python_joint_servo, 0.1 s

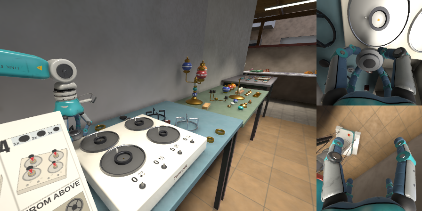R joints 94 103 -82 134 -70 85 -11, 304 -369 347, 1 1 -100, -49 -87 -1, 126, tips 0 -73 123, 72 0 123, 0 72 123, -72 0 123. L joints 61 57 -68 74 -96 78 -41, 528 376 125, -1 0 -100, 36 -93 0, 50, tips 0 32 122, 32 0 122, 0 -32 122, -32 0 122. Torso joints 535. Base. Head 10 19. Camera 168 17 372, 93 17 -32, 18 -98 0
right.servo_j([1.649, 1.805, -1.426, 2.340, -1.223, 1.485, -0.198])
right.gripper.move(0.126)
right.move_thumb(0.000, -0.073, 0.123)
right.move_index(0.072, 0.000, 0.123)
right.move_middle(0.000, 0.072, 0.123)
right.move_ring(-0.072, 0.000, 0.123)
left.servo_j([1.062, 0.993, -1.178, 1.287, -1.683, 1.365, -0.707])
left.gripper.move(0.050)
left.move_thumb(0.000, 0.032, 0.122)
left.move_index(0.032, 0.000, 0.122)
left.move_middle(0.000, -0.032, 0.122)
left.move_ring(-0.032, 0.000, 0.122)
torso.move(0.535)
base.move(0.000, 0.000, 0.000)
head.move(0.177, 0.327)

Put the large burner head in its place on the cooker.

left.servo_j([1.108, 0.896, -1.194, 1.267, -1.710, 1.381, -0.657])
left.gripper.move(0.035)
left.move_thumb(0.000, 0.000, 0.104)
left.move_index(-0.013, 0.000, 0.092)
left.move_middle(0.000, 0.014, 0.092)
left.move_ring(0.013, 0.000, 0.092)
